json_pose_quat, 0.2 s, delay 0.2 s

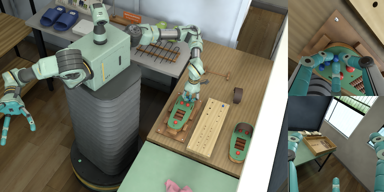R 206 -621 1341, 77 -63 -7, -64 -77 -1, 142, tips 0 -82 147, 71 41 147, -71 41 147. L 416 311 881, 0 1 -100, 100 -2 0, 13, tips 0 15 147, 13 -7 147, -12 -7 146. Base. Camera 964 -829 2268, -41 52 -75, 76 65 4
{"right": {"position": [0.206, -0.621, 1.341], "rotation": [0.228, 0.688, -0.249, 0.642], "gripper": 0.142, "thumb": [0.000, -0.082, 0.147], "index": [0.071, 0.041, 0.147], "middle": [-0.071, 0.041, 0.147]}, "left": {"position": [0.416, 0.311, 0.881], "rotation": [0.002, -0.714, -0.700, -0.002], "gripper": 0.013, "thumb": [0.000, 0.015, 0.147], "index": [0.013, -0.007, 0.147], "middle": [-0.012, -0.007, 0.146]}, "base": [0.000, 0.000, 0.000]}

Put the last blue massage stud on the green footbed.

{"right": {"position": [0.206, -0.621, 1.342]}, "left": {"position": [0.416, 0.311, 0.884], "rotation": [0.000, -0.714, -0.700, -0.003], "gripper": 0.018, "thumb": [0.000, 0.018, 0.147], "index": [0.016, -0.009, 0.147], "middle": [-0.015, -0.009, 0.147]}}
